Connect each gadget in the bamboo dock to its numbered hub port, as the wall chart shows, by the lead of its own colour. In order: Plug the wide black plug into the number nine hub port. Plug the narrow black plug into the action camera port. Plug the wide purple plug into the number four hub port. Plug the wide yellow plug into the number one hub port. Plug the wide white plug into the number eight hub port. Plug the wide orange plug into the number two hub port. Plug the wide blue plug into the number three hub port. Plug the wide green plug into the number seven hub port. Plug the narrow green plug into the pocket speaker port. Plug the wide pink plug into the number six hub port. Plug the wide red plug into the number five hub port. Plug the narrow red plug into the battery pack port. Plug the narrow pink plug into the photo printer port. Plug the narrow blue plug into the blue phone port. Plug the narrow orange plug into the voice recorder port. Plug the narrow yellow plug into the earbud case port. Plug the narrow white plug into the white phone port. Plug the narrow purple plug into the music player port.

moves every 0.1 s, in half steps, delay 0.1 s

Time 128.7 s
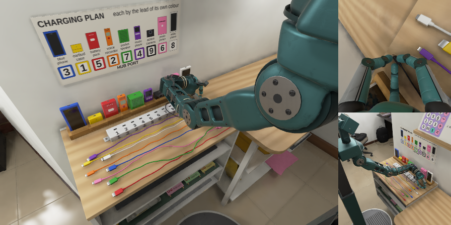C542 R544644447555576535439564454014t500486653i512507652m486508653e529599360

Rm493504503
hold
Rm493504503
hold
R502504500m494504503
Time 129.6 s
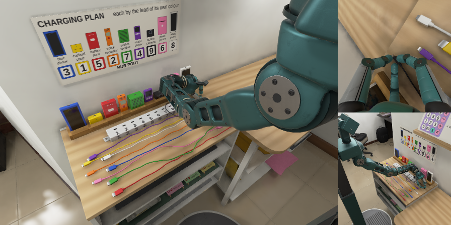C542 R544644447555576534440564453015t500486653i512507652m484509654e529599360

R502482500510500516500m504498498
R502488500507500511500m506497497
hold
hold
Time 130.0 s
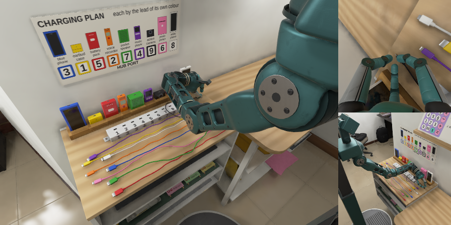C542 R545641447549579538434561456015t500486653i512507652m484509654e531603357

hold
Rm501499500
hold
hold
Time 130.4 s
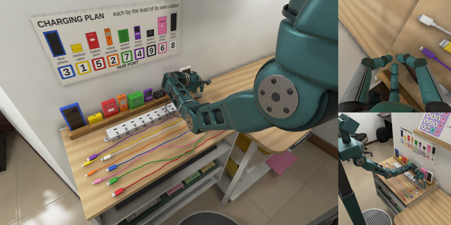C542 R545641447549579538435562456013t500486653i512507652m487507653e531603357

R501502496511500512500t500503500i497499500m503498500
R502504493522500521500t500505498i495497497m506497497
R506504490527502524500t500502500i498499500m502499500
R506502490527502526500t500504498i495497497m505497497
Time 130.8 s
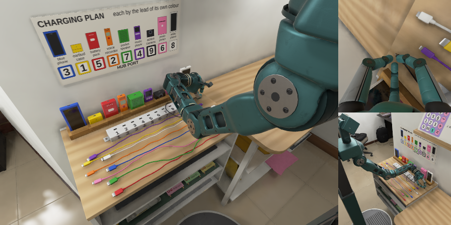C542 R545641446543579544430560461008t500488652i511506652m490506652e533606353

R506504490525502527500t500508496i491495495m510494494
R504504493522502521500t500501500i500500501m501500500
R501502496514500513500t500497501i503502502m497502502
R500500498505500505500t500497502
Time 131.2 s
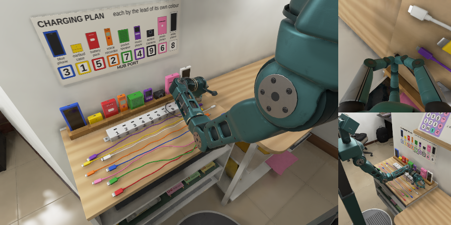C542 R545642445529576558419552473000t500492651i507504650m493504650e538612345

hold
hold
hold
R502504500500498500500
R502508500500496500500
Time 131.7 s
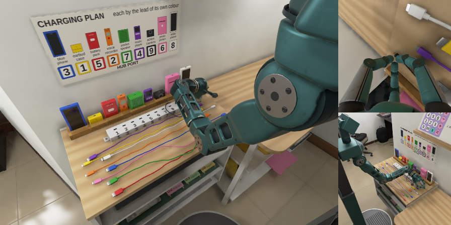C542 R545642445527575560418551474006t500489653i510506652m490506652e538613344

R502510500
R500508500
R500510500
R500510500
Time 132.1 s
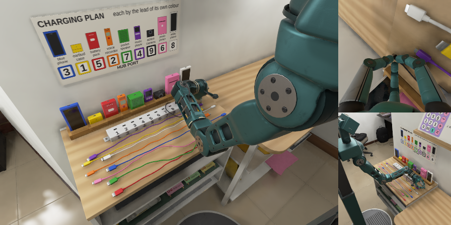C542 R545643445526575561418551473006t500489653i510506652m490506652e539613343

R500508500
R499508502497500497500
R499508502495500495500
R497510503492502494500
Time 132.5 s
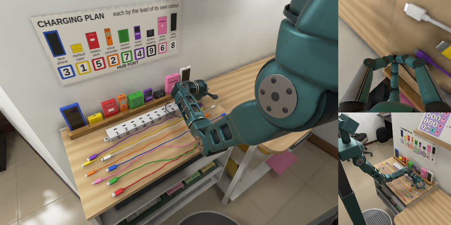C542 R545644445527575561419551473006t500489653i510506652m491505652e539613344

R497510505492502492500m498501502
R497512505492500492500
Ri499499500
hold
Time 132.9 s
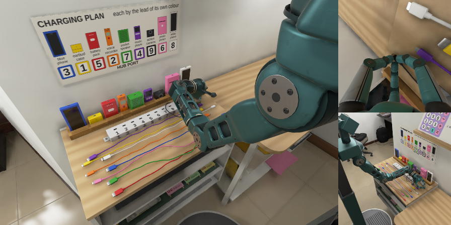C542 R545644446531576558421554471006t500488653i511506652m491505652e537611346

hold
Ri498499500m497502502
Rt500499500i499499500m496502502
R500514502495502497500t500497500i501500500m494504502
R502516501494502493500
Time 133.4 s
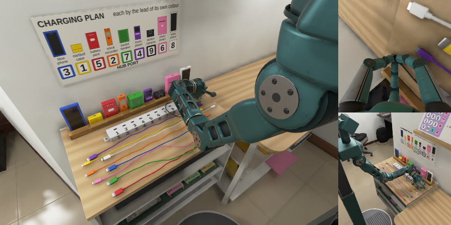C542 R545644446532576557421555471007t500488653i511506653m491505652e537611346

R501516504491500490500m494504502
R499512502488502486500i502501500
R497510503485502483500i504502501
R495508505485502481500i505503502m502499499
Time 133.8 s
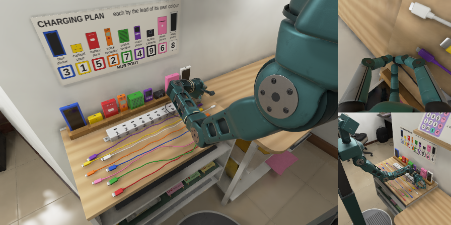C542 R545645446538576553425559469013t500486653i508505651m483510654e535609349

R497508505488502485500i505503503m502499500
Ri505503503m503498500
Ri505503503m503498500
R502510500m503498499
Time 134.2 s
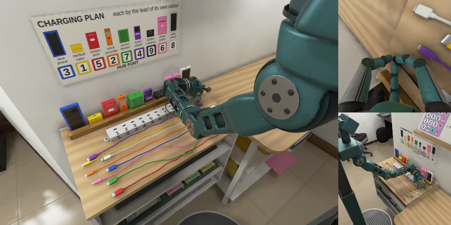C542 R544645447546575547431564466013t500485653i511506652m485509654e532605354

Ri505503503
Ri506503503m504498498
Rt500502500i505503502
R500512500496502499500t500503499i499500500m507496497
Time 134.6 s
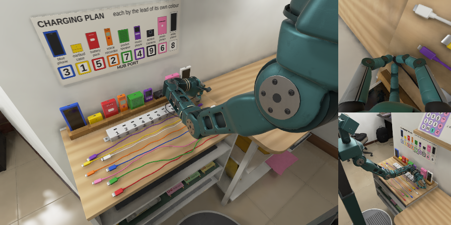C542 R544645447546575547431563466013t500485653i511506652m485508654e532605354

R500512502493504496500t500506497i494497497m510494495
R499510502490502494500t500506497i493496497m511494495
R499508502490500492500m511494495
R500508502490500494500m510494495
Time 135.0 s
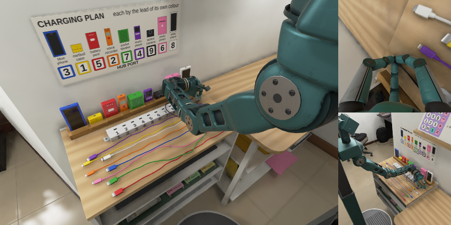C542 R544645447549576543432564464008t500491650i510506651m487508653e530603357

R500508502491500496500
hold
R502508500498500499500
Ri493496496
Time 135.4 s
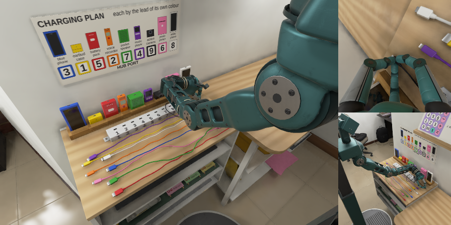C542 R544645448551576540434564461006t500493650i511506652m488507653e529600359

hold
hold
R502494500500500502500
R500482500505500505500
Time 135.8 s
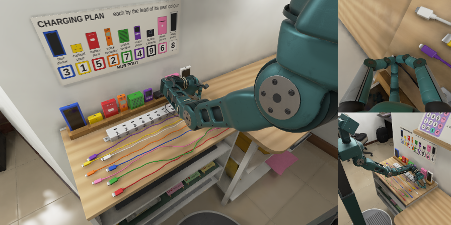C542 R544645448551576540434564461006t500493650i511506651m488507653e529600359

R497474503519500510500
R493476504530502513500
R487480507537504517500t500495503i500500501m498501502
R482484511544506518500
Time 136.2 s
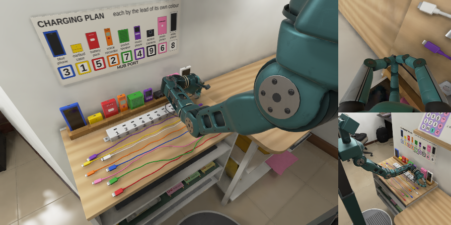C542 R543640449546573551429564472003t500493650i511506652m491505651e531604355

R482490511546506517500i500500501m497501502
R482494511544504518500
R486494512537502515500m500500499
R488498509530502513500
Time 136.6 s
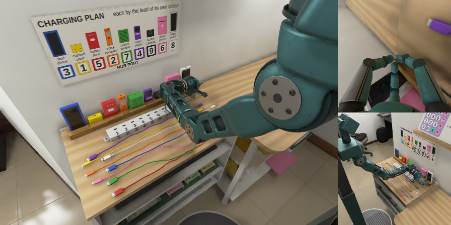C542 R538637452538556573419559497009t500488652i511506653m489507653e531607350

R490504509521500509500
R492506508514498505500
R492508508507500502500
R494510508
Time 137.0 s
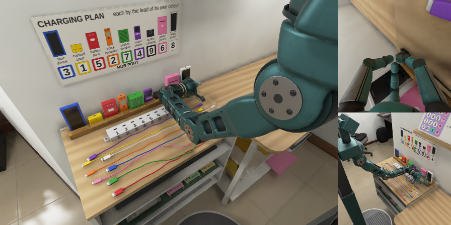C542 R537638454536549580416555504008t500488653i511506653m489506652e530607350

R496508507
R495506505
R495508505
R495508505
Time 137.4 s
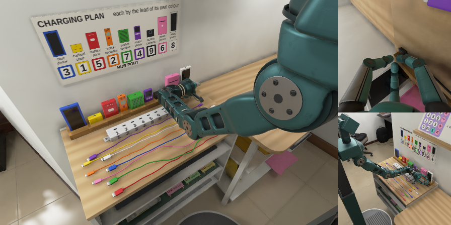C542 R535639455536549580416555504008t500488653i511506653m489506652e529605353

R497506505
R497506505
hold
R500500500
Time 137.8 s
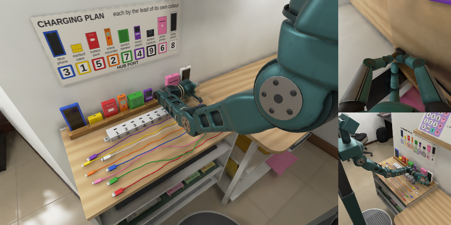C542 R535641457536549580416555504008t500488653i511506653m489506652e528603355

hold
hold
hold
R501498498
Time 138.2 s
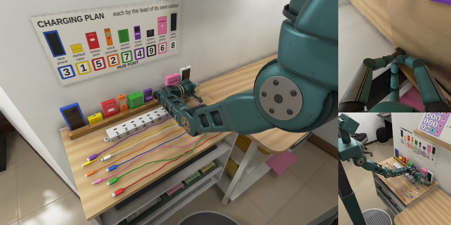C542 R535641456536549580416554504008t500488653i511506653m489506652e528603355

R503496497
R505494495
R504490493500498500500
R506490492493494498500
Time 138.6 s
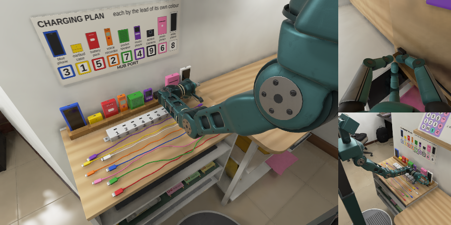C542 R535640456536549579416554504008t500488653i511506653m489506652e529604354

R508492492486490495500
R509494496482484492500
R510498498479482491500
R510500499477480491500
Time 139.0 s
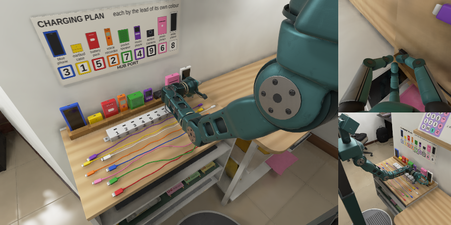C542 R537638454531556577419558490008t500488653i511506653m489506652e532608349

R510502499477480491500
R510504499477480491500
R507506502477480491500
R507508504479482491500
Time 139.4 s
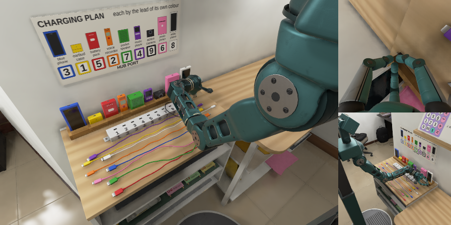C542 R539639454523568570426559468008t500488653i511506653m489506652e536611347

R507508504483486492500
R505504503491492496500
R500500500498496499500
hold
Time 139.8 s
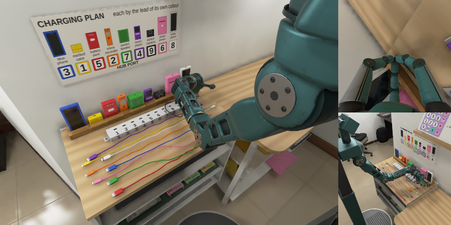C542 R540641455521574564432558455008t500488653i511506653m489506652e538611347

R500500500500500500500
hold
hold
hold
R500506500498504499500
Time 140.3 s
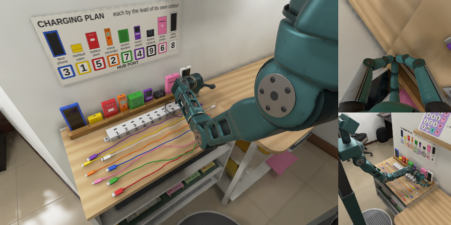C542 R540641455521574564432558455008t500488653i511506653m489506652e538611347

R498512500497508497500
R498510500497506497500
R500508500495502495500
R500506500495500495500
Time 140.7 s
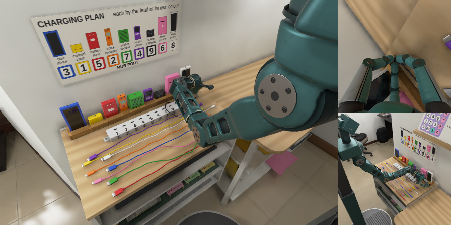C542 R540643455525575562432559456008t500488653i511506653m489506652e536609350

R500506498495500495500m500500501
R500508498492500494500
R501508498491502490500
R504510493492504492500m498501502
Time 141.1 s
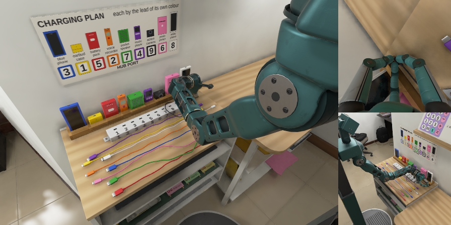C542 R540643454527576559434560455007t500488653i511506653m490506652e536608351

R507510488493506496500
R510512483495508497500
R510506483500510498500m498501501
R510500481500512500500
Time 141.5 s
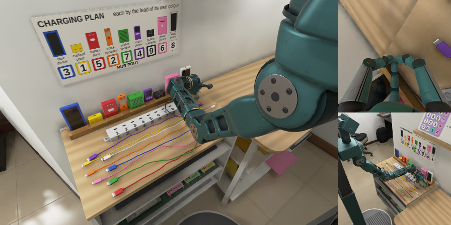C542 R541644452533577555434560455008t500488653i511506653m489506653e535608351

R512498481500512500500m500500499
R512500481500512500500
R510500481500512500500
R508500483498510500500
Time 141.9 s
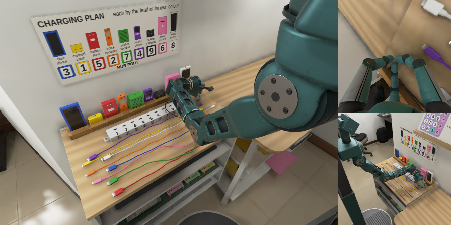C542 R544644448538577552431560461008t500488653i511506653m489506653e535609350

R507500488498508500500
R506500490500508500500
R504500493
hold
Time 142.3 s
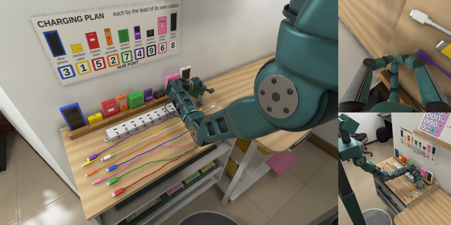C542 R545644445541577549428560465008t500488653i511506653m489506652e534609350

hold
R500498500
hold
hold
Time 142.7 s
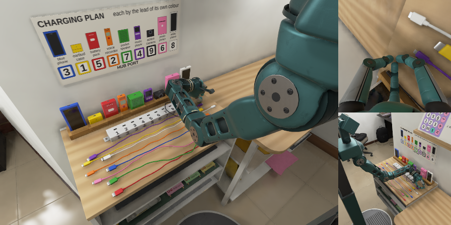C542 R546644444541577549428560466008t500488653i511506653m489506652e535609349

hold
R500494502501498506500t500501499i498499499m502499499
R499488504505496513500t500505497i493496496m507496496
R497486511509494520500t500501499i498499499m502499499
R494486516511492526500t500505498i493496496m506497497
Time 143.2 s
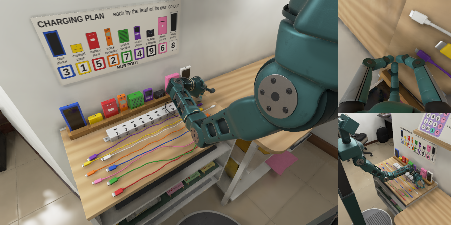C542 R545642445535578552425556466002t500491651i508504651m492504651e536610348

R491490521512490532500t500509496i489493493m511494494
R490494525513488534500t500513494i484491489m516491490
R488500526513488534500t500509495i488493492m512493492
R488502526514488531500t500502499i496497498m503498498
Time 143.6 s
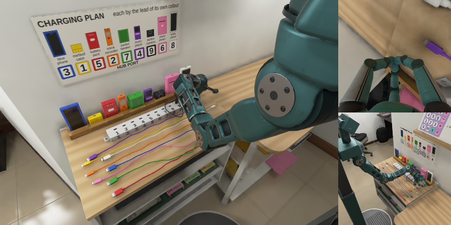C542 R543641450515579560417543465000t500493650i506504650m494504650e540612347

R489504523511490526500t500497501i502501501m498501501
R490506519509494520500t500499500i500500499m500500501
R491506515505496511500i499500500m501500500
R492506510501498504500t500503499i496498498m504498498
